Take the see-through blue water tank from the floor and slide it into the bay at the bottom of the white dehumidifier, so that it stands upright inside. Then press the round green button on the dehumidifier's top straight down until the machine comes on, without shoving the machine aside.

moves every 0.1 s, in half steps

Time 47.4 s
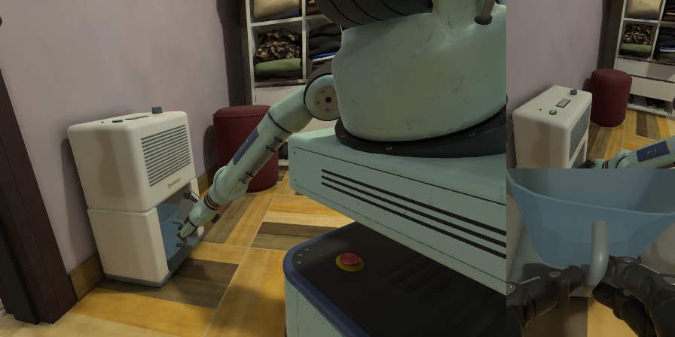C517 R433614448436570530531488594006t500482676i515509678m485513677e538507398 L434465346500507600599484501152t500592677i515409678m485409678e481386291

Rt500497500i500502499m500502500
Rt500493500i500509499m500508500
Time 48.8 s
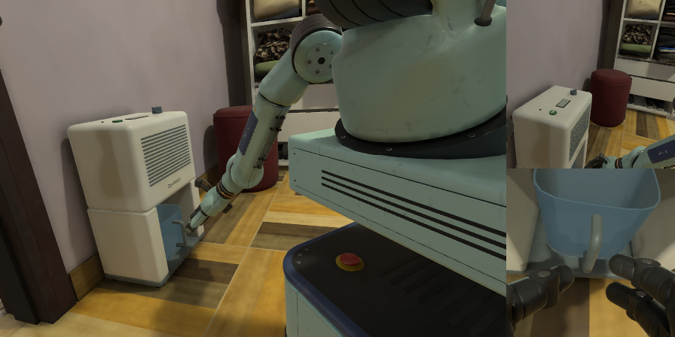C517 R444602442435570530532489594032t500472676i515527678m485526678e529486383 L434465346500507600599484501152t500592677i515409678m485409678e482387291

R498402469496504501500
R487392468e494400459
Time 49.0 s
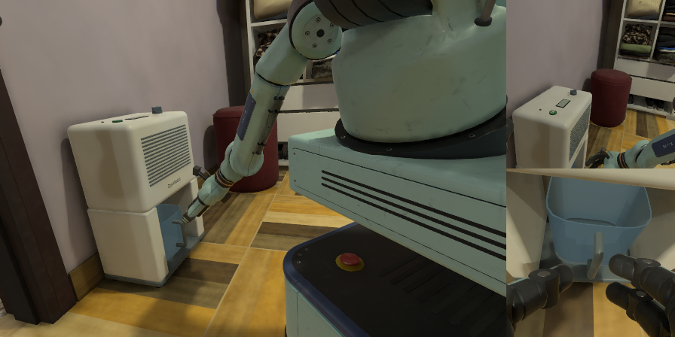C517 R443591439435570530534491594032t500472676i515527678m485526678e528476379 L434465346500507600599484501152t500592677i515409678m485409678e482387291

R488392470496502501500e499408452
R487390471496502501500
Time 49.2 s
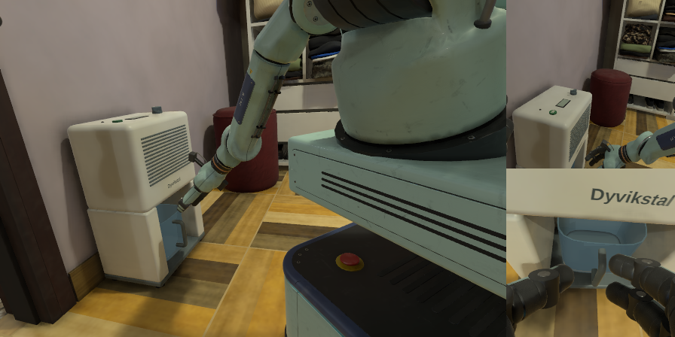C517 R443580436435570530535493594032t500472676i515527678m485526678e527466374 L434465346500507600599484501152t500592677i515409678m485409678e482387291

R487390474496502501500e511404474
R487392474496502501500e515408478
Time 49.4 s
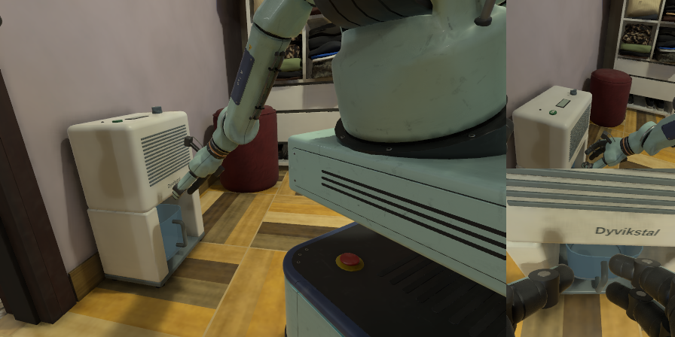C517 R441568433434570529535494593032t500472676i515527678m485526678e528457371 L434465346500507600599484501152t500592677i515409678m485409678e482387291

R487390474e520406487
R485390475499500501500e527404500
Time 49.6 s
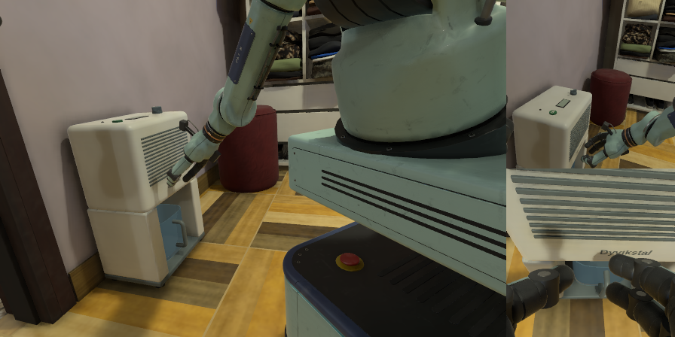C517 R440557431434569529536495593032t500472676i515527678m485526678e530447368 L434465346500507600599484501152t500592677i515409678m485409678e482387291

R484390477497500503500
R485390478
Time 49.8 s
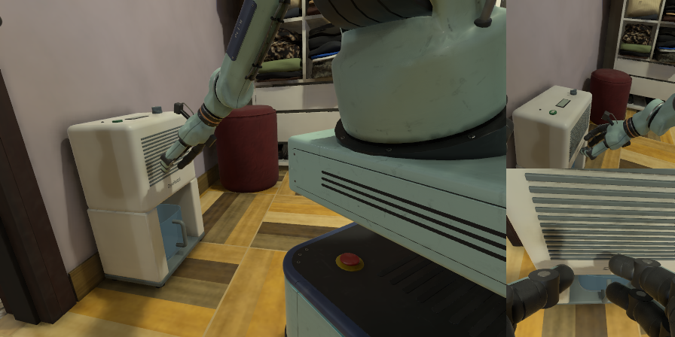C517 R439546428433569529536496593032t500472676i515527678m485526678e533437369 L434465346500507600599484501152t500592677i515409678m485409678e482387291

R484388480499500501500
R482390481497498503500
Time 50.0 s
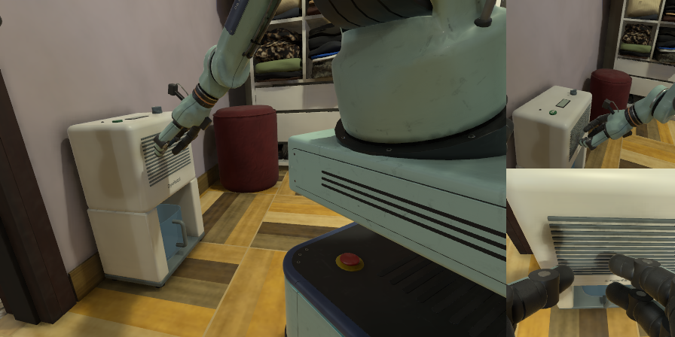C517 R437534426433568528536497593032t500472676i515527678m485526678e537428370 L434465346500507600599484501152t500592677i515409678m485409678e482387291

R482390481
R484390485499498501500
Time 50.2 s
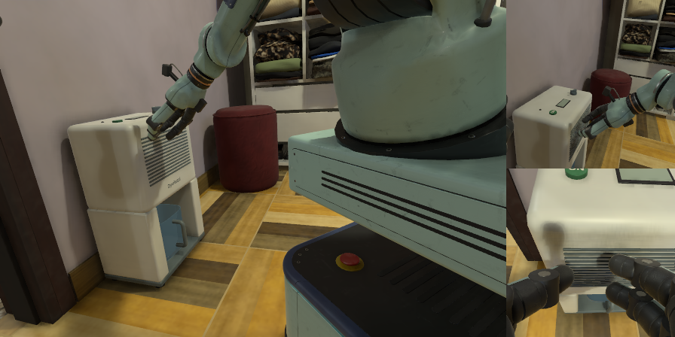C517 R435523424432568527535498594032t500472676i515527678m485526678e542420373 L434465346500507600599484501152t500592677i515409678m485409678e482387291

R479392484499496501500
R459408489500496503500
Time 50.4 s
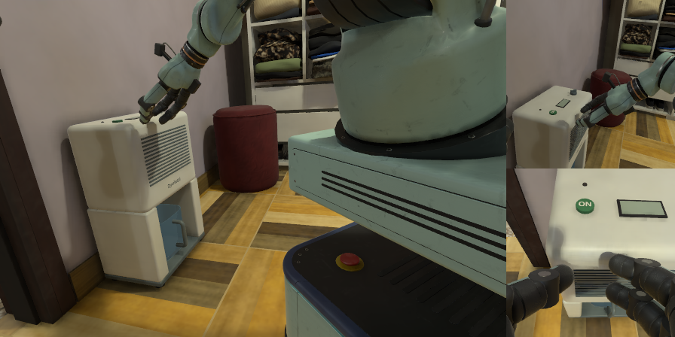C517 R433512422431567526534498594032t500472676i515527678m485526678e547413378 L434465346500507600599484501152t500592677i515409678m485409678e482387291

R436426496498494504500e514500577
R415454503498494504500e491536579
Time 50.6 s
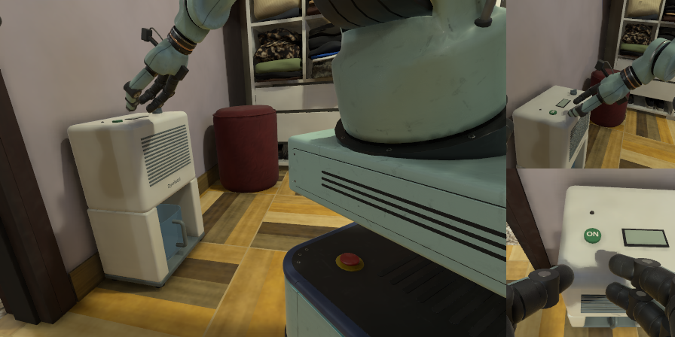C517 R425505422430567525532499595032t500472676i515527678m485526678e549412386 L434465346500507600599484501152t500592677i515409678m485409678e482387291

R406472508498494504500
R406486508501496504500
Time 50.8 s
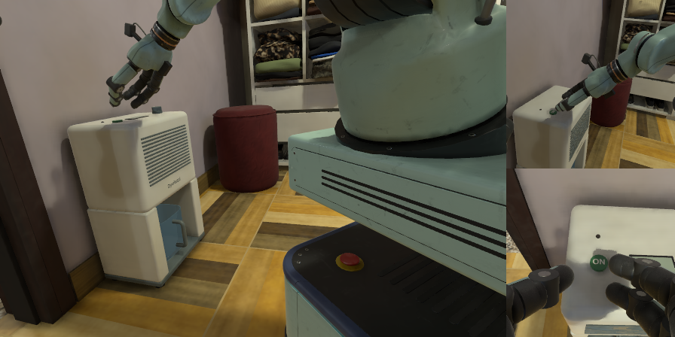C517 R415502423429566524531499595032t500472676i515527678m485526678e546419394 L434465346500507600599484501152t500592677i515409678m485409678e482386291

R415492508500496506500
R436508505500496506500
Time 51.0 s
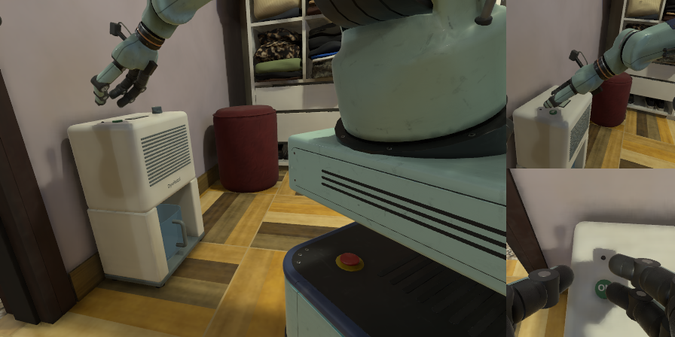C517 R407502424428565523530500595032t500472676i515527678m485526678e542428398 L434465346500507600599484501152t500592677i515409678m485409678e482386291

R462528506
R483530499
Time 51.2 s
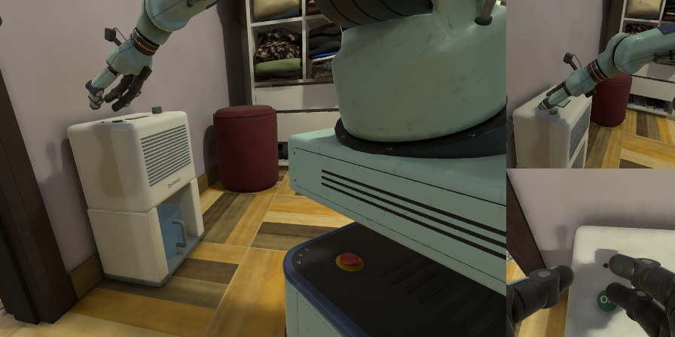C517 R404505424427565522529500596032t500472676i515527678m485526678e540435399 L434465346500507600599484501152t500592677i515409678m485409678e482386291

R494518500
hold
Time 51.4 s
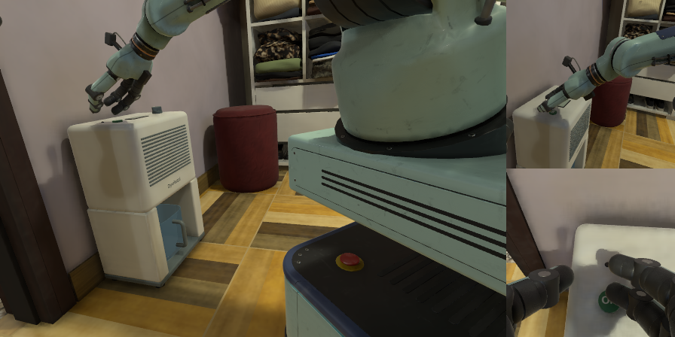C517 R403506424427564522529500596032t500472676i515527678m485526678e539436399 L434465346500507600599484501152t500592677i515409678m485409678e482386291

hold
hold
hold
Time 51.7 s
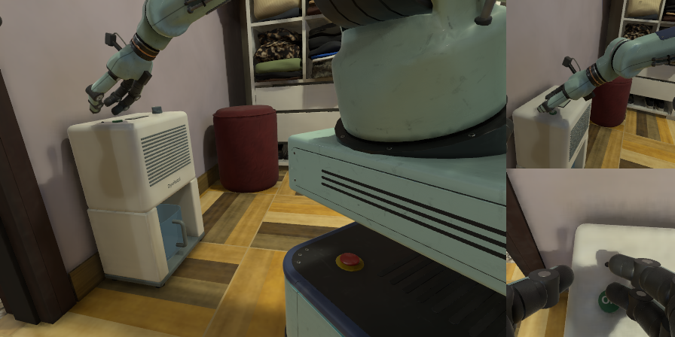C517 R403506424427564522529500596032t500472676i515527678m485526678e539436399 L434465346500507600599484501152t500592677i515409678m485409678e482386291

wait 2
R500498497
hold
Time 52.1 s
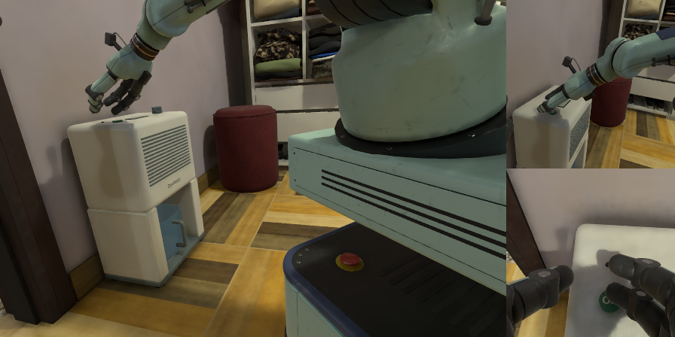C517 R403506424427564522529500596032t500472676i515527678m485526678e539436399 L434465346500507600599484501152t500592677i515409678m485409678e482386291

R499500499
hold
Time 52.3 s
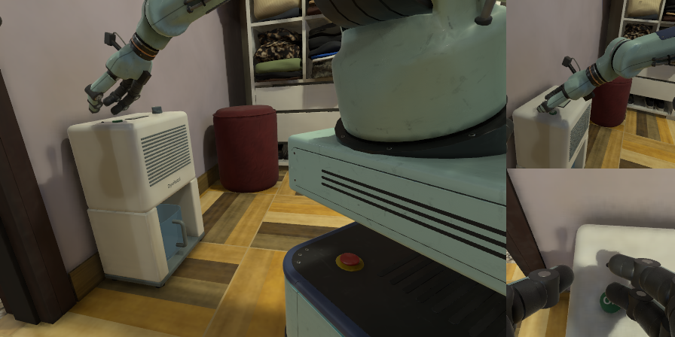C517 R403506424427564522529500596032t500472676i515527678m485526678e539436399 L434465346500507600599484501152t500592677i515409678m485409678e482386291

hold
hold
R500504500
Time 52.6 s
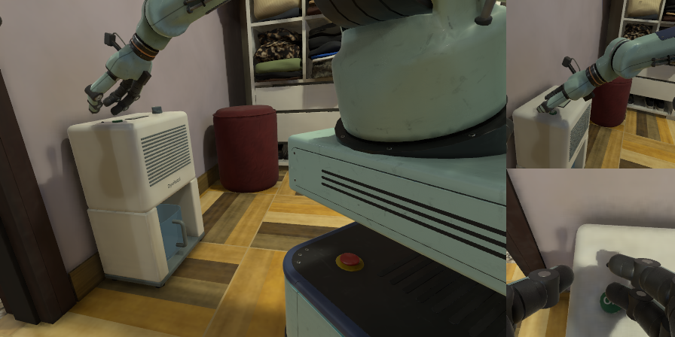C517 R403506424427564522529500596032t500472676i515527678m485526678e539436399 L434465346500507600599484501152t500592677i515409678m485409678e482386291

R500508500
R500512500
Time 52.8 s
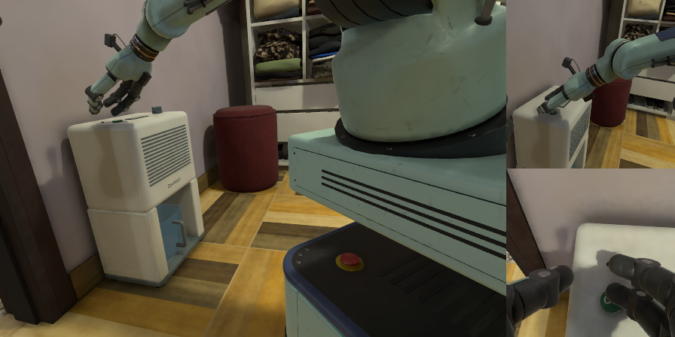C517 R403507424427564522529500596032t500472676i515527678m485526678e539437399 L434465346500507600599484501152t500592677i515409678m485409678e482386291

R500512500
R501514499
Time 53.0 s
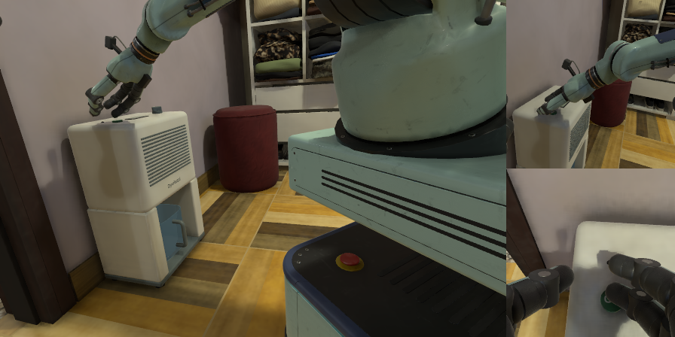C517 R403508424427564522529500596032t500472676i515527678m485526678e538437399 L434465346500507600599484501152t500592677i515409678m485409678e482386291

R501512499
R500512500
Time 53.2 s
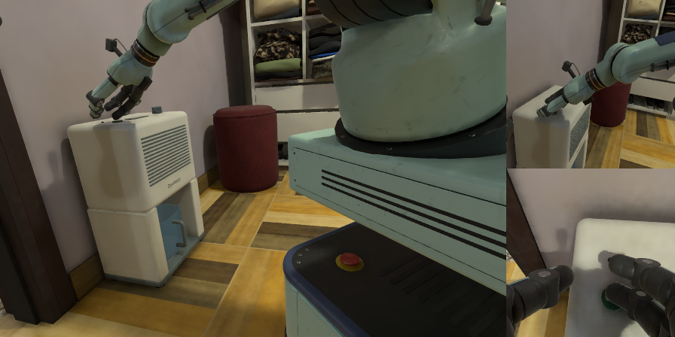C517 R403509424427564522529500596032t500472676i515527678m485526678e538437398 L434465346500507600599484501152t500592677i515409678m485409678e482386291

R501514501
R500500500
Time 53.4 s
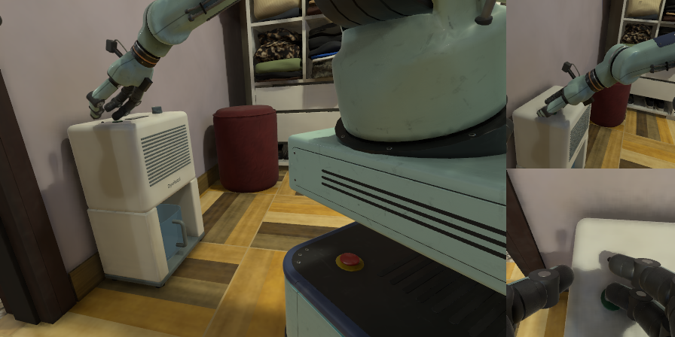C517 R403510424426564523529500596031t500472676i515527678m485526678e538438398 L434465346500507600599484501152t500592677i515409678m485409678e482386291

hold
hold
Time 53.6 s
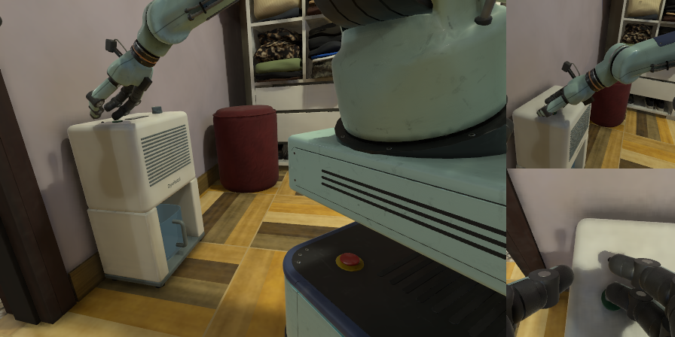C517 R403510424427564523529500596032t500472676i515527678m485526678e538438398 L434465346500507600599484501152t500592677i515409678m485409678e482386291

hold
Rm500500499
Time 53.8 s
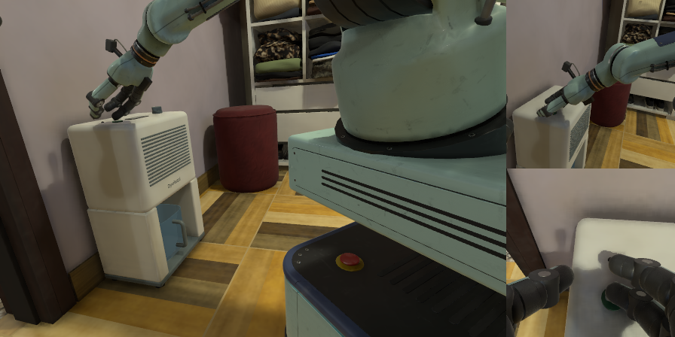C517 R403510424427564522529500596032t500472676i515527678m485526678e538438398 L434465346500507600599484501152t500592677i515409678m485409678e482386291

hold
Rt500499500m500501500
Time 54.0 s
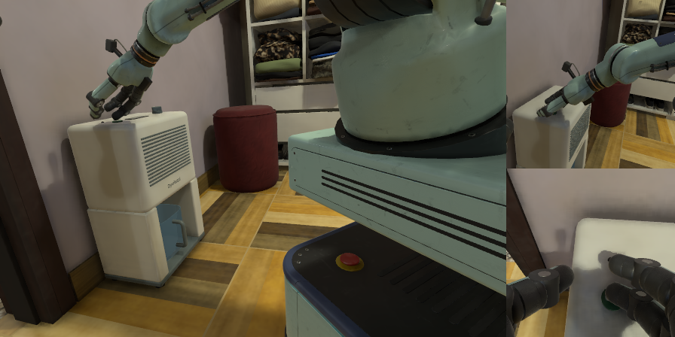C517 R403510424427564522529500596032t500472676i515527678m485526678e538438398 L434465346500507600599484501152t500592677i515409678m485409678e482386291

R503482500t500496500i500504500m500505500
R504456499t500492500i500507500m500510500
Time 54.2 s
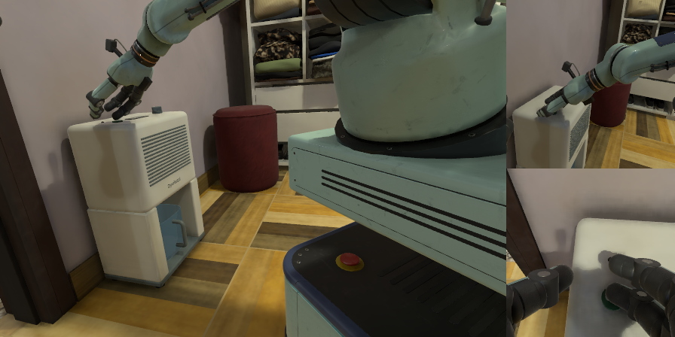C517 R403509424427564522529500596033t500471676i515527678m485527678e538437399 L434465346500507600599484501152t500592677i515409678m485409678e482386291

R516430496t500490500i500511500m500513500
R530418491t500489500i500512500m500511500
